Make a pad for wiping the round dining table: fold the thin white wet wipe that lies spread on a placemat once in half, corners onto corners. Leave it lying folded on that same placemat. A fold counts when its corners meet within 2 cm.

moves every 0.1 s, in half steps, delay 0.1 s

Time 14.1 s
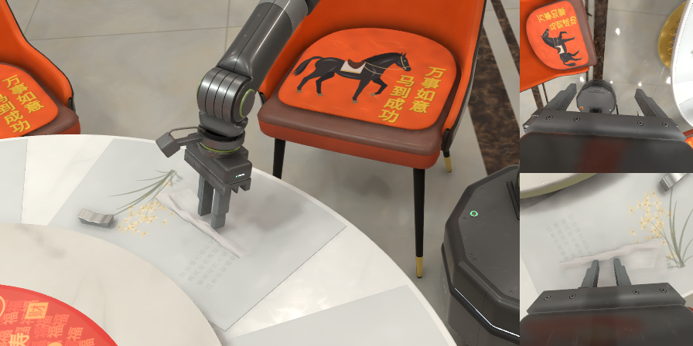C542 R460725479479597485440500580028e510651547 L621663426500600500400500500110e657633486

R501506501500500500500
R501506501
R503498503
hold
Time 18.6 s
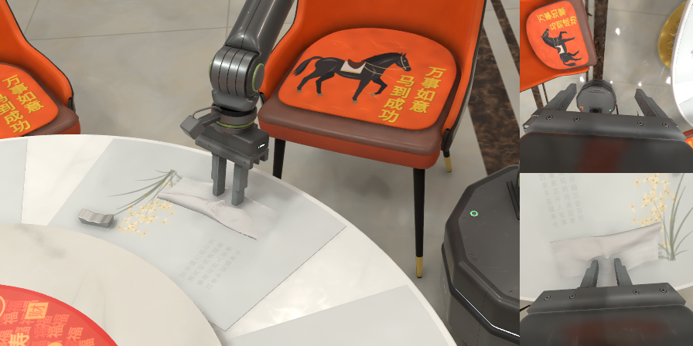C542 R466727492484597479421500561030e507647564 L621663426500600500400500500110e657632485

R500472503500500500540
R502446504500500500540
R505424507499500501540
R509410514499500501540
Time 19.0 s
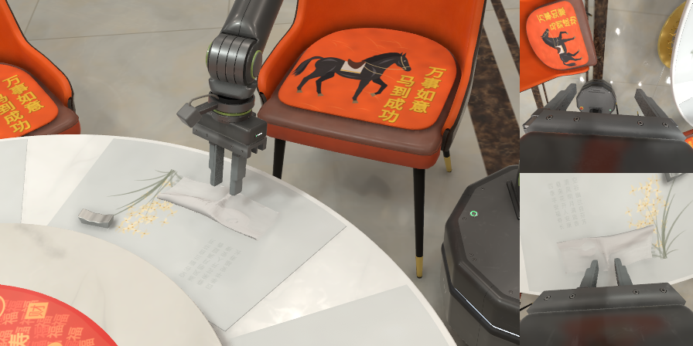C542 R466717492484596479421500561030e502638568 L621663426500600500400500500110e657633485

R515404519500500500540
R517412523500500500540
R518426525500500500540
R517448523501500499540
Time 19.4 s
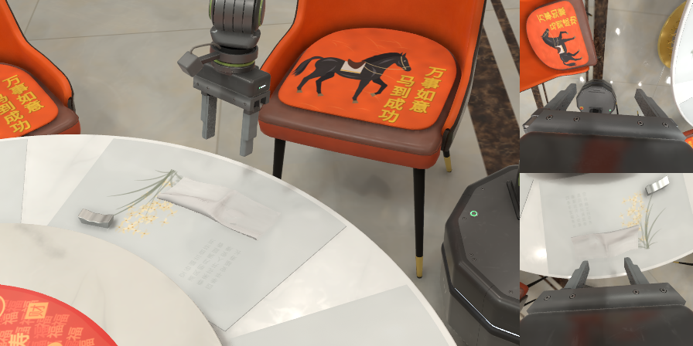C542 R469700496483596479421500561070e497619572 L621663426500600500400500500110e657633485

R513468518501500499540
R509484511
R505492507
R502494504
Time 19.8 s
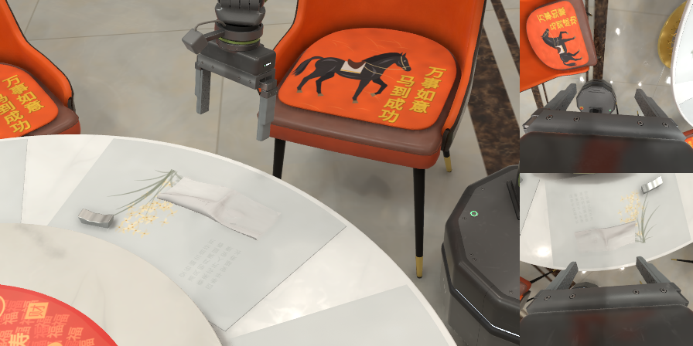C542 R471695499484597480421500561110e495602571 L621663426500600500400500500110e657632485

hold
hold
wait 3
R503496506
hold
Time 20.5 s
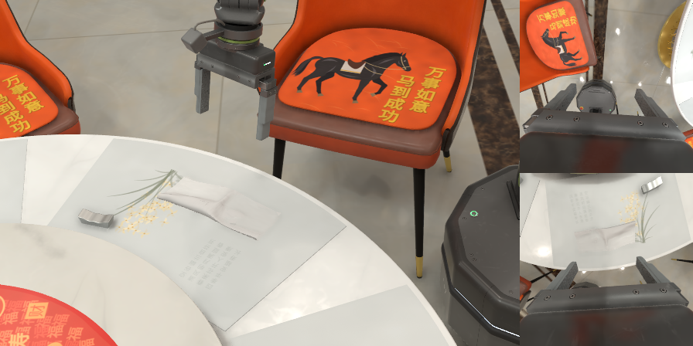C542 R471694499484597480421500561110e495601570 L621663426500600500400500500110e657633485

hold
R502496504
hold
hold
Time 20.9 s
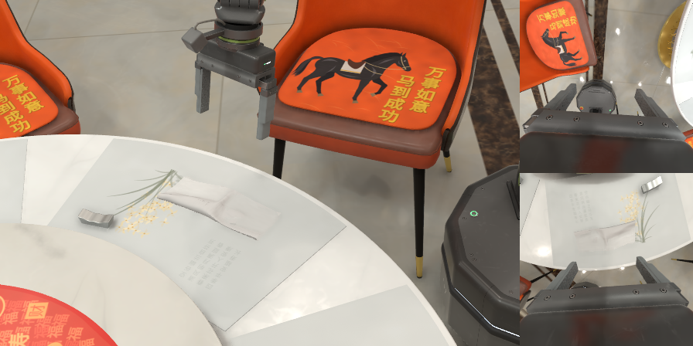C542 R471694499484597480421500561110e495601570 L621663426500600500400500500110e657633485

hold
hold
hold
hold
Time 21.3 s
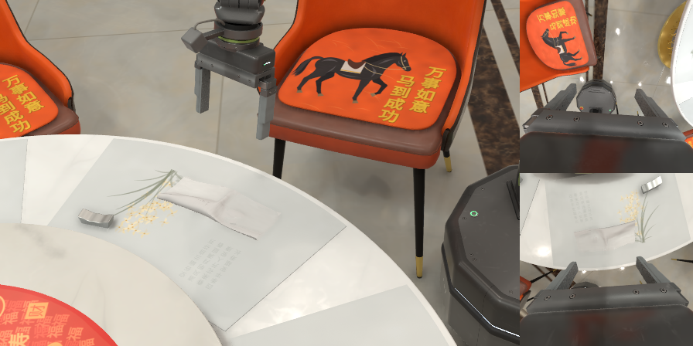C542 R471694499484597480421500561110e495601570 L621663426500600500400500500110e657633485

done
